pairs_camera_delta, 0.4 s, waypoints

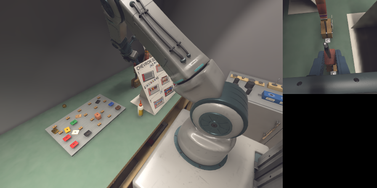R -38 -216 871, 36 31 88, 80 39 -46, 22. Base. Camera 562, 1 -78 -62

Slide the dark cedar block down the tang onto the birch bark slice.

position x=-1 y=+0 z=-2 rotation rx=+0.0 ry=-0.2 rz=-0.1 grip=+15 | base forward=+0 left=+0 turn_left=+0.0
